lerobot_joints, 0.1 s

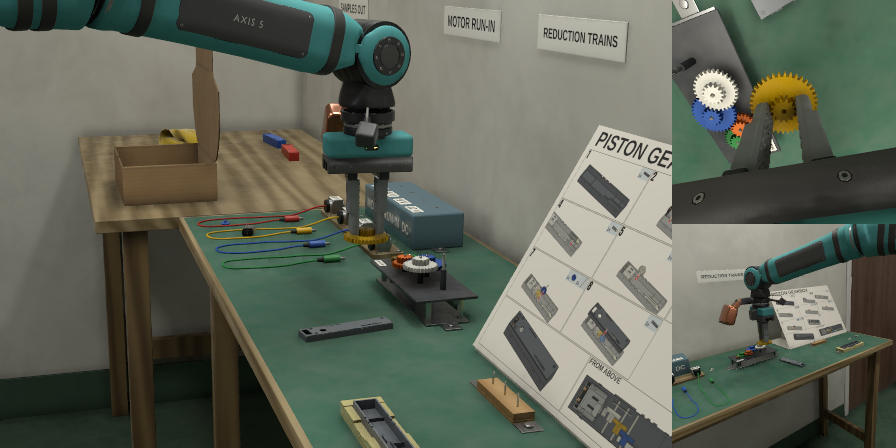R joints 64 7 97 0 76 -67, 348 -593 115, 0 0 -100, -5 100 0, 22. Base. Camera -932 -384 439, 96 -13 -24, -13 -99 0
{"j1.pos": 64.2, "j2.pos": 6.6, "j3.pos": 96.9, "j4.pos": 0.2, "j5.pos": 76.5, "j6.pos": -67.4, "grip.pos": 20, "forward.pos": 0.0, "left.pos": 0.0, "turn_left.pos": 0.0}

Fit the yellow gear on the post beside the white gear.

{"j1.pos": 67.9, "j2.pos": 10.8, "j3.pos": 91.5, "j4.pos": 0.0, "j5.pos": 77.7, "j6.pos": -71.4, "grip.pos": 10, "forward.pos": 0.1, "left.pos": 0.1, "turn_left.pos": 0.0}
